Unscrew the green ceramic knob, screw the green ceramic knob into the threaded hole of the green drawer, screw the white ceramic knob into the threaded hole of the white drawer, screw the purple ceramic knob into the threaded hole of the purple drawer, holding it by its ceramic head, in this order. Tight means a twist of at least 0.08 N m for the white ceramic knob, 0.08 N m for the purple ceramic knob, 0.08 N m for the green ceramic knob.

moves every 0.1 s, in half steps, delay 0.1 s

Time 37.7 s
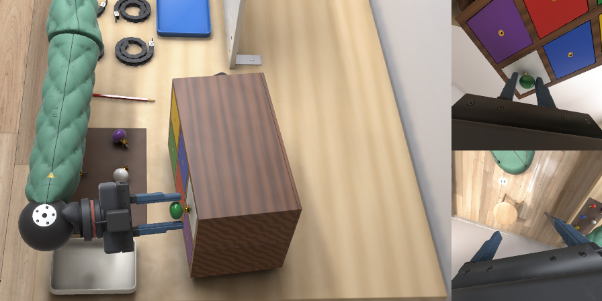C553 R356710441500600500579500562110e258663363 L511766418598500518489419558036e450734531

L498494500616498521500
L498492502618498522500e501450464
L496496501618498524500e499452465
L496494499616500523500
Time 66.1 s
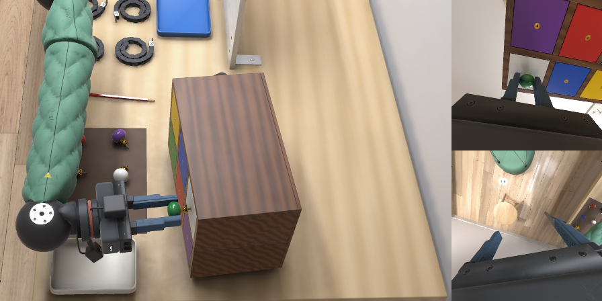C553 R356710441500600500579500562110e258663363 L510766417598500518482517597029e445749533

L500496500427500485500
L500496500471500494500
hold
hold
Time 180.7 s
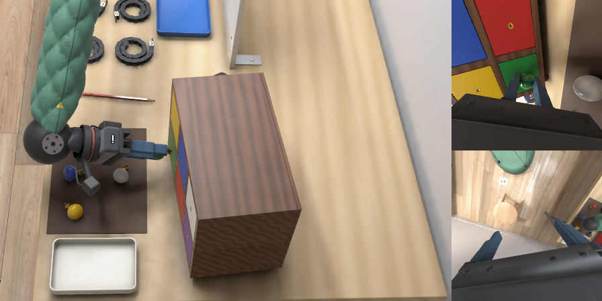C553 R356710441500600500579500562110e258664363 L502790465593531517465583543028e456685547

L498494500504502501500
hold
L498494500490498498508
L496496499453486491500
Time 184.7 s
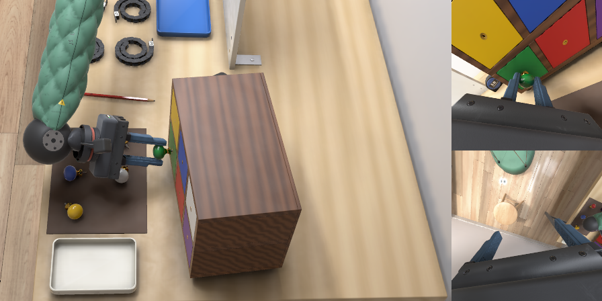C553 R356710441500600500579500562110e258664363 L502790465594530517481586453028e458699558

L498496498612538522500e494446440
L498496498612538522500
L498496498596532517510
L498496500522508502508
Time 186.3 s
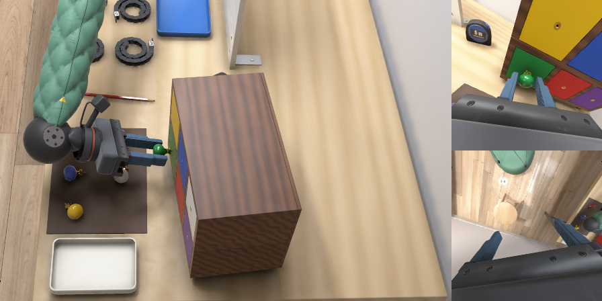C553 R356710441500600500579500562110e258663363 L502790465594531517529459413036e457718570

L496496499388462480500e493546505
L496496499390464480500
L496496499388464480500
L498498502388462480500e489550502
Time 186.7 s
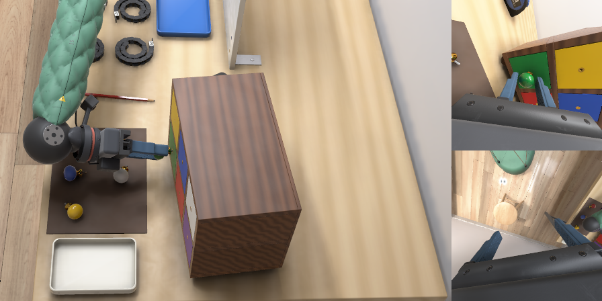C553 R356710441500600500579500562110e258663363 L502790464594531517535411470036e456725572

L498496502392464480500
L498494502414472483500
L498496502443482489489
L498496500488496498500
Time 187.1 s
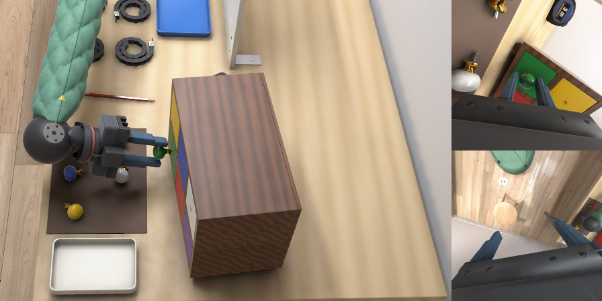C553 R356710441500600500579500562110e258663363 L502790465594531517521413545036e453734576

L496496499532510504500e504490478
L496496499571524512500
L496496499598534518500
L498496500610536520500e510464471
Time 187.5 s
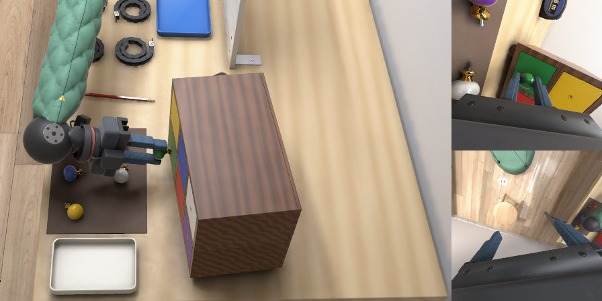C553 R356710441500600500579500562110e258663363 L502790464594531517532405501028e454730575

L498496500613538518500
L498496500613538518500e510456469
L498496500612538520500
L498494500612536520500
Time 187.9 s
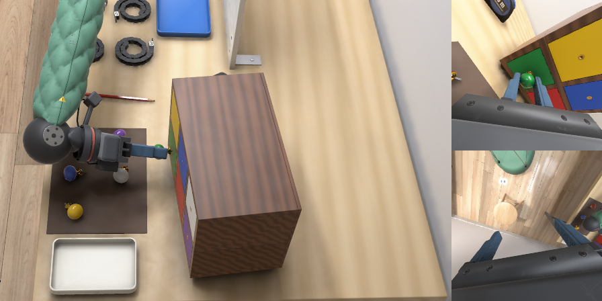C553 R356710441500600500579500562110e258663363 L502790465593531517533444424029e457720570

L498494500611538518500e506462462
L498494500611538518500
L498494500610538520500e504456458
L498494498610538520500
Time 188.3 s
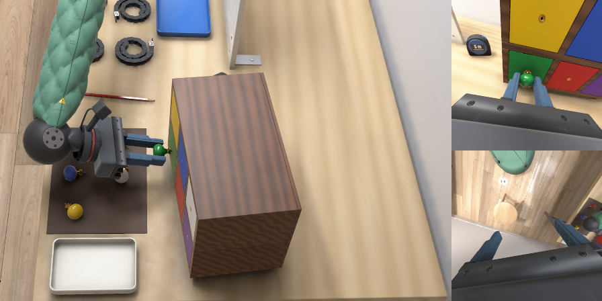C553 R356710441500600500579500562110e258663363 L502790465593531518514512402029e457713567

L498494498614540521500
L498494498614540521500e501450453
L500494498612538520500
L498496498610538520500
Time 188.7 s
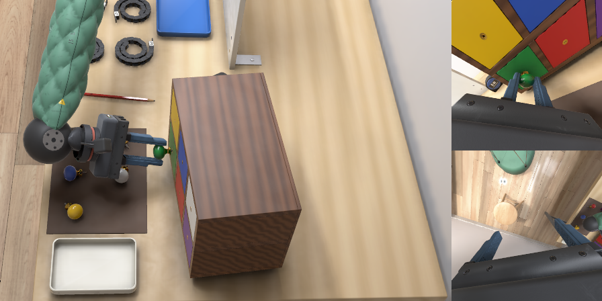C553 R356710441500600500579500562110e258663363 L502790465594531517480586453028e458699559

L498496498612538520500e495450444
L498496498610538520500
L498496498602534518500e489448433
L498496498565522511500
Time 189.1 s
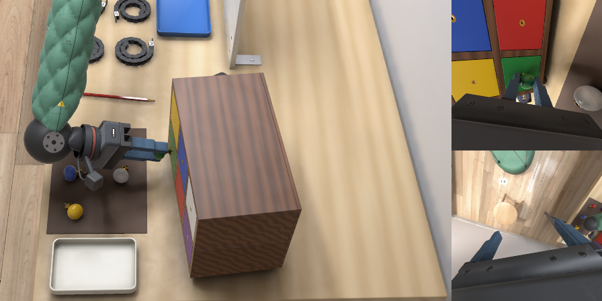C553 R356710441500600500579500562110e258663363 L502790465594531517465587534028e457687549

hold
hold
hold
L496496499455486491508
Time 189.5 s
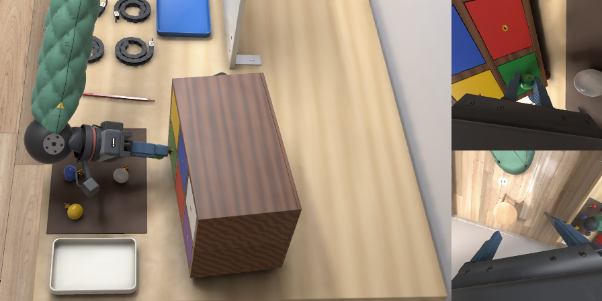C553 R356710441500600500579500562110e258663363 L502790465594531517465582545028e456685547

L496496497409470484500
L498496500388462480500
L498496502388464480500
L498496502386464479500e505560527
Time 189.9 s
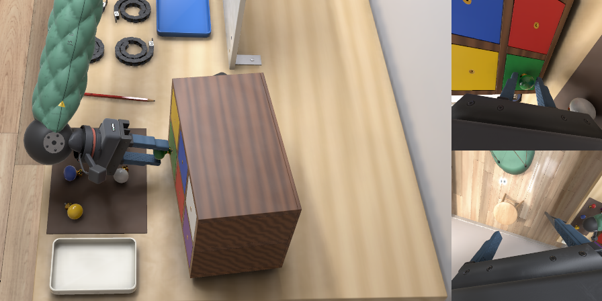C553 R356710441500600500579500562110e258663363 L502790464593531517475592469036e458697557

L498496502390464480500
L496496499388464478500
L496496501390464478500
L498496502390464480500e497552516
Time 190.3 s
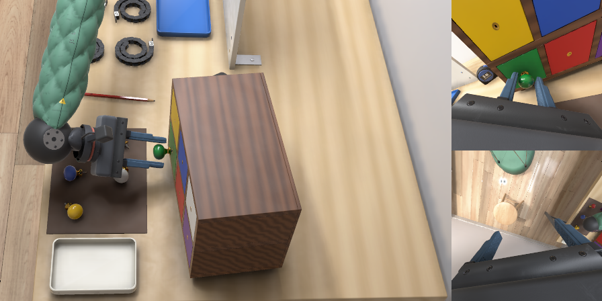C553 R356710441500600500579500562110e258663363 L502790464594531517503541409036e458708565

L498496502386462479500
L498496500390462480500
L498498502390464480500e494550511
L496496499388464478500
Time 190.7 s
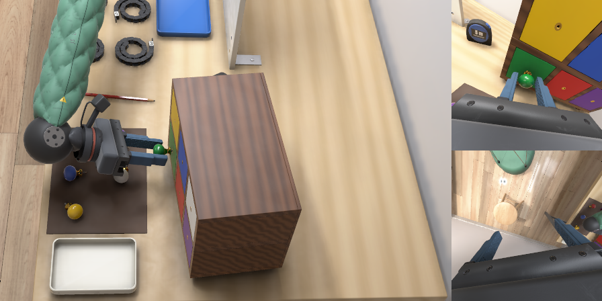C553 R356710441500600500579500562110e258663363 L502790465593532517529459414036e457718570

L496496499390464478500
L496496499388462480500e491550504
L498496502390464480500
L498496502388464480500e491544504
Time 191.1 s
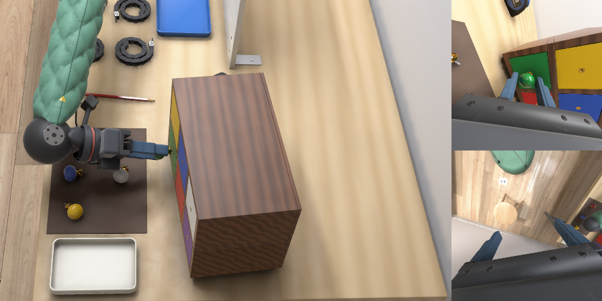C553 R356710441500600500579500562110e258663363 L502790464593531517535411471036e455725573

L498496502394464481500
L498494500416472483500
L498496500443482489489
L498496502488496498500
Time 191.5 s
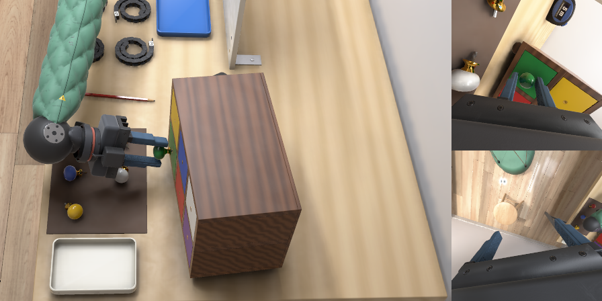C553 R356710441500600500579500562110e258663363 L502790464594531517521413545033e453734576

L498494502532510504500e504490482
L496496501571524512500
L496496499596532517500e509466473
L496496501608536520500
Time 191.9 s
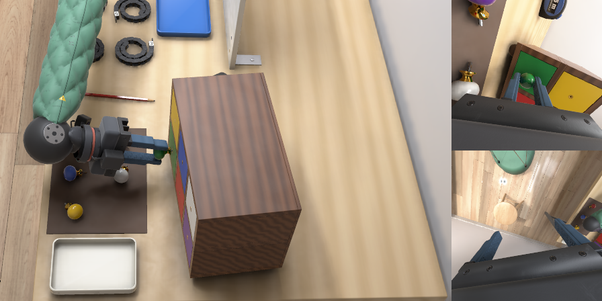C553 R356710441500600500579500562110e258663363 L502790464594531517531405501028e455729574

L496494501613538518500
L498494502613538518500e510458471
L498494502615538519500
L498494500613536518500
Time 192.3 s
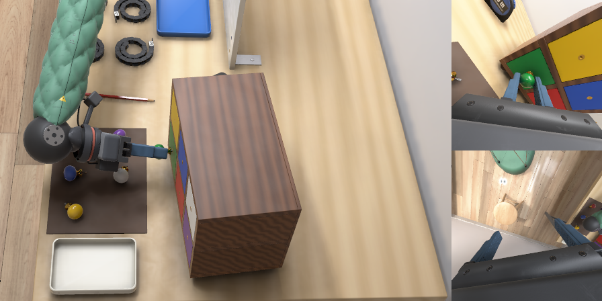C553 R356710441500600500579500562110e258663363 L502790465593531517532443424029e456720571

L498494500613538518500e506462460
L498494500612538520500
L498494500610538520500
L498494500613540518500e504452460
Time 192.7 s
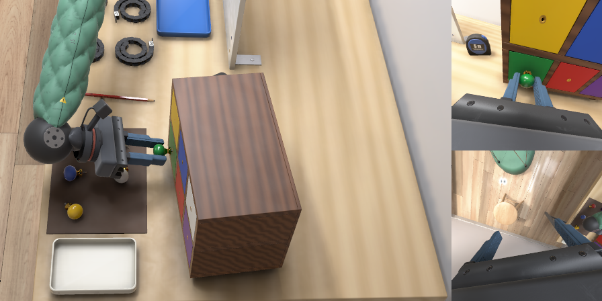C553 R356710441500600500579500562110e258663363 L502790465593531517510523403029e458711566

L498494498611538518500
L496496497612538520500
L496496497610536520500
L496496499612538520500e496448446
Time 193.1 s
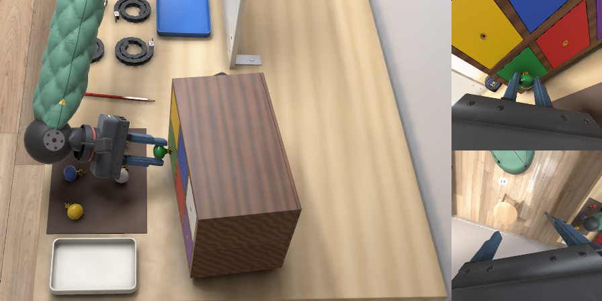C553 R356710441500600500579500562110e258663363 L502790465594530517481586452028e458700559

L496496499612538522500
L496496499610536522500
L496496499596532517510
L496494499522508504508
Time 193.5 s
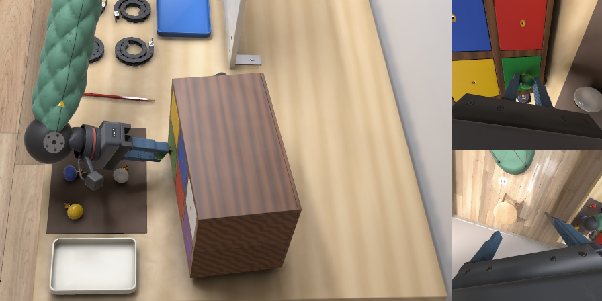C553 R356710441500600500579500562110e258664363 L502790465594531517465588532028e457688550

L496494499439480488500e504536509
L497498504396464481500
L498498502388462480500
L498498502386464479500
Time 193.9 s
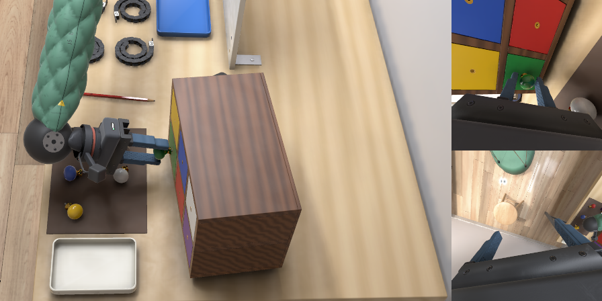C553 R356710441500600500579500562110e258663363 L502790465593532517474592470036e458697557

Re506510499 L498496500388464478500e502560523
L498496500390464478500
L496496499388464480500
L498496502388464480500e496554518
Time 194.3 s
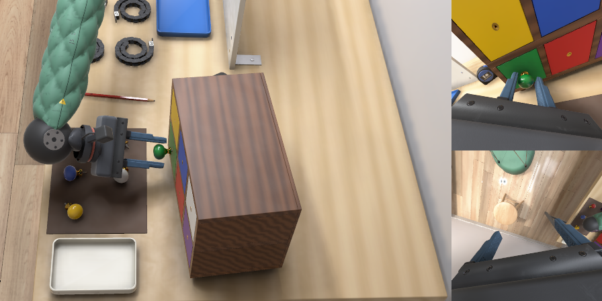C553 R356710441500600500579500562110e258663363 L502790464593531517503540408036e458708565

L498496502388462480500
L498496500388462480500
L498496502388464478500e494550509
L498496500388464478500
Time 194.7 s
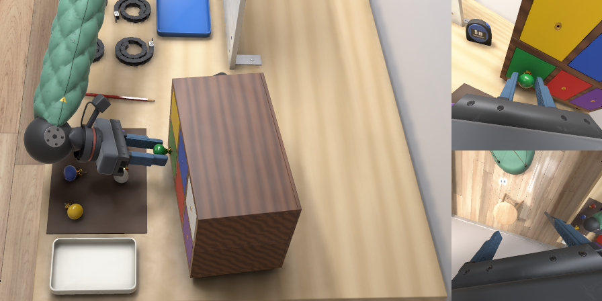C553 R356710441500600500579500562110e258663363 L502790465593532517527469409036e457716569

L496496499388464480500
L496496501388462480500e491550504
L498496502388462480500
L498496500386462479500e489548502
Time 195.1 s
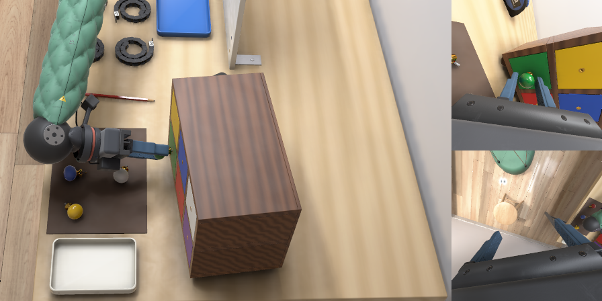C553 R356710441500600500579500562110e258663363 L502790464593531517534408481036e455727574

L498496502392464480500
L496496501414472483500
L498496502447484489489
L498496500488498498500e500504488
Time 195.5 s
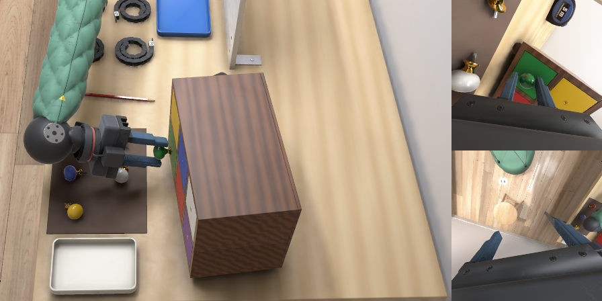C553 R356710441500600500579500562110e258663363 L502790465594531517521413545031e453735576

L498496500532510504500
L496496499571524512500
L496496499598532518500
L498496500608536520500e510462471
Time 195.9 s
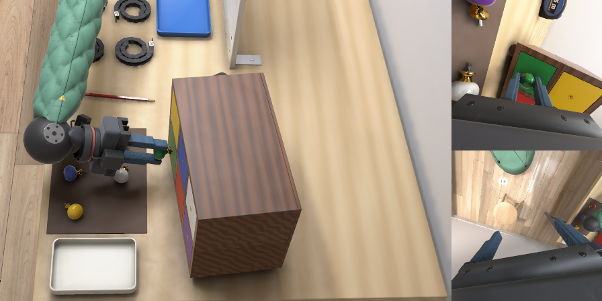C553 R356710441500600500579500562110e258663363 L502790465594531517531405500028e454730575

L498496500612538520500
L498494500614538521500e510456471
L498494502613538518500
L498494500613538518500
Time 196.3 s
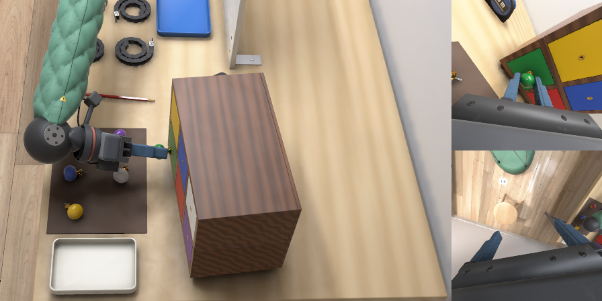C553 R356710441500600500579500562110e258663363 L502790465593532517532444424029e456720571

L498494500611538518500e507456465
L498494500613538518500
L498494498611538518500
L498494498612538520500e504454462
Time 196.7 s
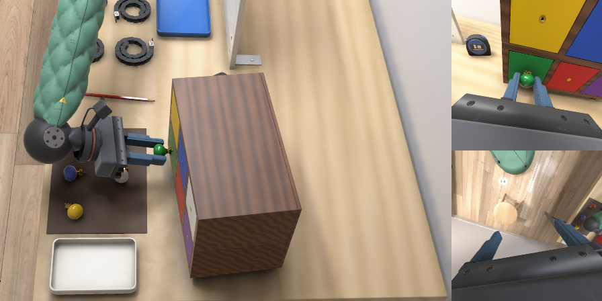C553 R356710441500600500579500562110e258663363 L502790465593531517514513402029e457713567

L498494498610538520500
L498494498610538520500
Re506506499 L498496498610538520500e500452451
L498496498612538520500
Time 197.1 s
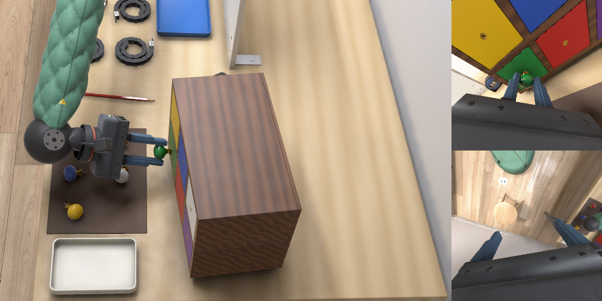C553 R356710441500600500579500562110e258663363 L502790465594531517480586453028e458699559

L498496500610538520500
L496496499610538520500e492448437
L498496500604534519500
L496494497569522512500
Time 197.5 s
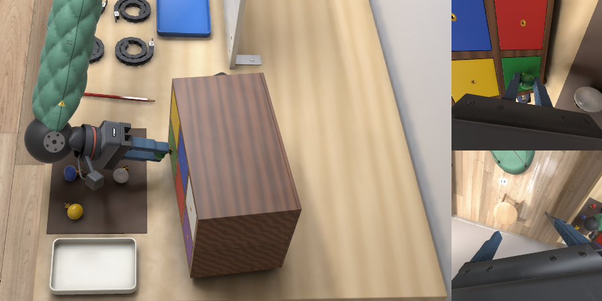C553 R356710441500600500579500562110e258663363 L502790465594531517465590526028e457690552

hold
L498494500
hold
L498494500492498498508
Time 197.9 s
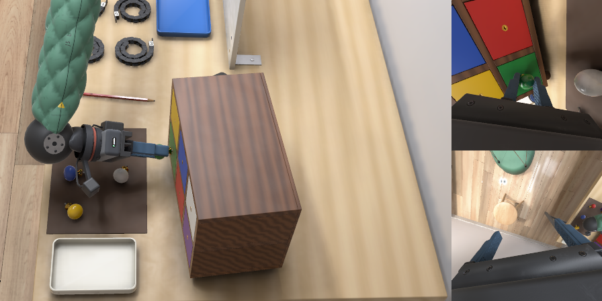C553 R356710441500600500579500562110e258663363 L502790465593531517464582545028e456685548

L496494499453486491500
L496496499412472482500
L498498502394464479500
L500498502388462480500e505566527
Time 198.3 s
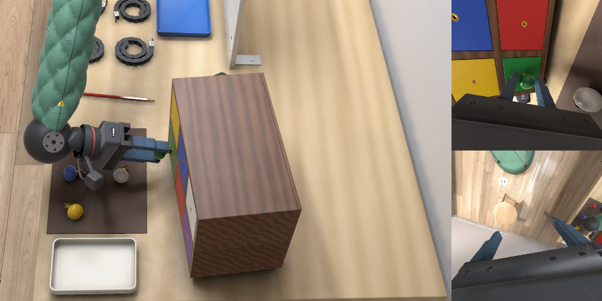C553 R356710441500600500579500562110e258663363 L502790464593531517468595502036e457690553

L498496500388464480500
L496496499388464478500
L498496502388464478500e500556522
L498496502388464480500
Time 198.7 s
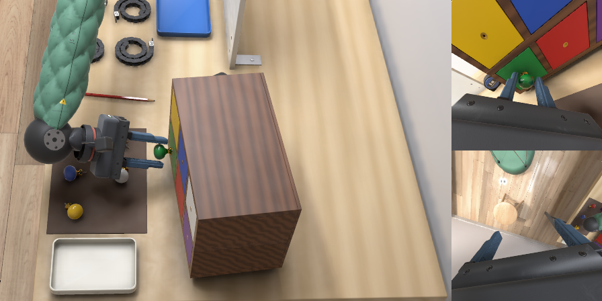C553 R356710441500600500579500562110e258663363 L502790464593531517495558419036e458705563

L498496500388462480500
L496496499390464480500e496550511
L496496501390464478500
L498496502390462478500
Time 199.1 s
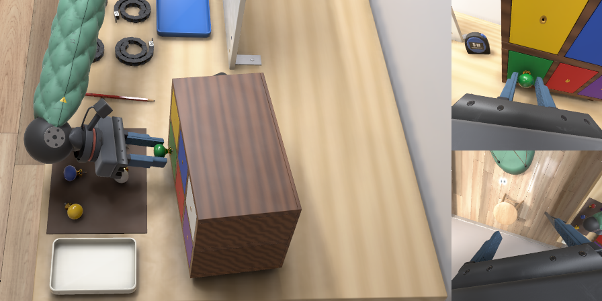C553 R356710441500600500579500562110e258663363 L502790465594531517524479405036e457715569

L498498502388462480500e493552507
L498496500390464480500
L496494499388464478500
L496496501390464478500e491546504
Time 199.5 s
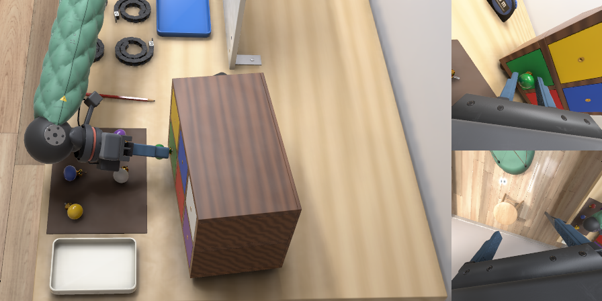C553 R356710441500600500579500562110e258663363 L502790464594531517535415461036e455726573

L498496502390464480500
L498496500392464480500
L498498502417472485500
L498496502445482489489e495522495
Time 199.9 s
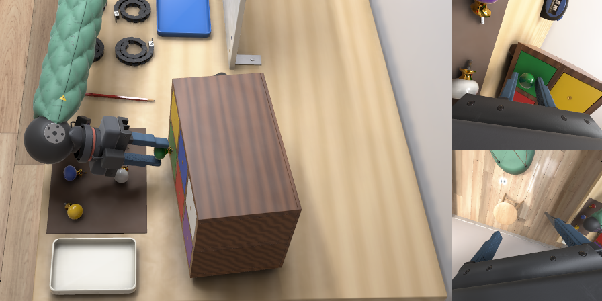C553 R356710441500600500579500562110e258663363 L502790465593532517524410537036e453734576

L498494500489498496500
L496494499532512504500
L496496499571524512500
L496496499598532518500e509468473
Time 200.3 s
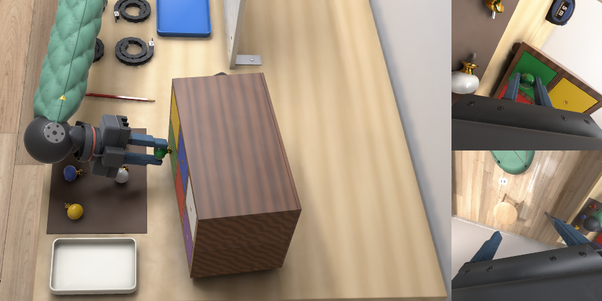C553 R356710441500600500579500562110e258663363 L502790465594531517527406520028e454732575

L496496499608536520500
L496496499610536520500
L498496500612536520500e510458471
L498494500613538518500
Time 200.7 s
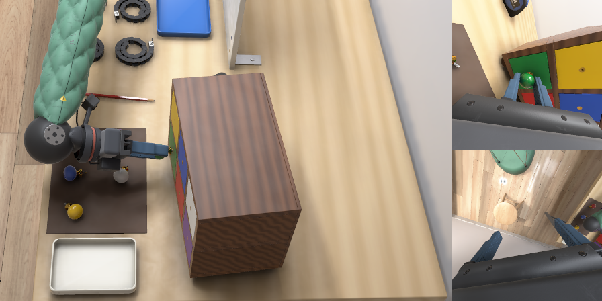C553 R356710441500600500579500562110e258663363 L502790465593532517535428440028e456723572

L498494500613538518500
L498494500611538518500e507458467
L498494500612538520500
L498494500614540521500
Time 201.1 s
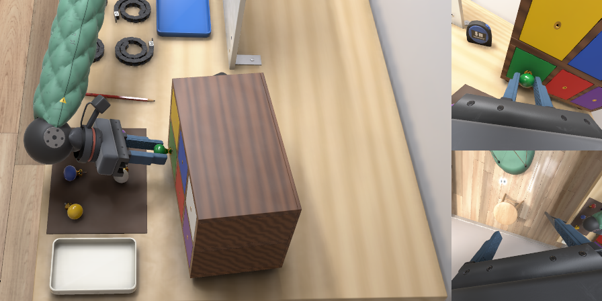C553 R356710441500600500579500562110e258663363 L502790465593531517518502402029e457713567

L498494500612540520500e504454462
L498494498610538520500
L498494498613538518500
Re506510499 L498494498613538518500e500452451
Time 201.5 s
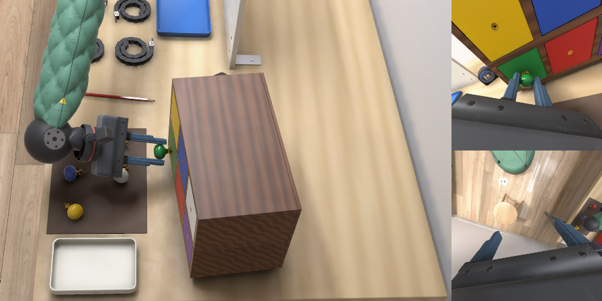C553 R356710441500600500579500562110e258663363 L502790465594531517487575435029e458703561

L498496500612538520500
L498496500610538522500
L496496499610536520500e492446437
L498494500598532518510
